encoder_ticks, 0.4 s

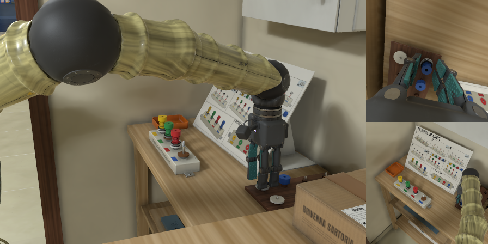R joints 117 16 57 80 -59 -72 30, 847 13 8, 1 0 -100, -37 93 0, 39. Torso joints 489. Camera 700 -866 443, -5 94 -33, 100 5 0
3378,2224,2694,2958,1377,1231,2392,39,489

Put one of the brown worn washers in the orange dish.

3408,2225,2711,2971,1393,1204,2405,39,489
